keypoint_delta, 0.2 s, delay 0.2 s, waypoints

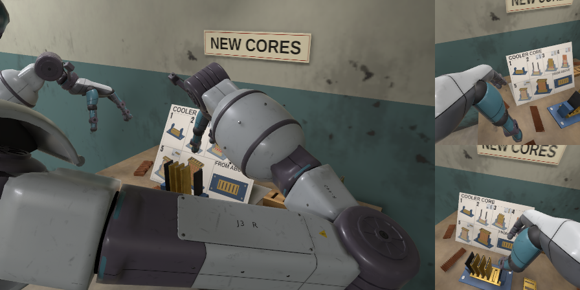R -39 354 888, -33 91 25, 61 0 80, 35, tips 22 20 153, 21 96 155, 9 54 92. L -369 358 1109, 35 91 -24, -58 0 -82, 119, tips 21 14 152, 30 -130 154, 6 -130 154. Base. Camera 612, 0 38 93, 100 1 0

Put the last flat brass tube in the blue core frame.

R607501491499501494505501502t500500500i500501500m500500500 L500499500500501500500501500t500500500i500500500m500500500 B500500500
